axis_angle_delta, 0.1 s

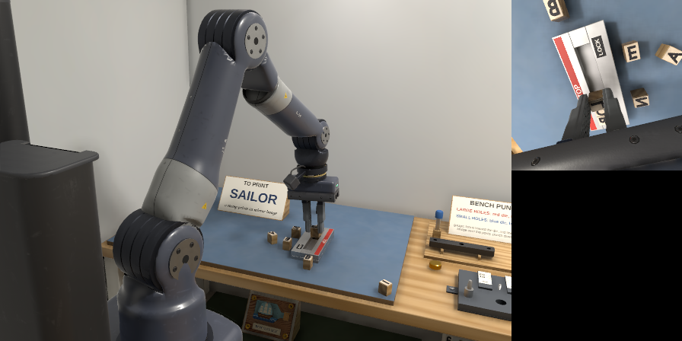R 501 -117 61, 1 -8 -100, -5 100 -8, 19. Base. Camera -502 -433 537, 86 40 -31, 43 -90 0

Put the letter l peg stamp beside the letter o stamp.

position: 0.0 0.1 -0.3; gripper: 0.0
base: 0.0 0.0 0.0
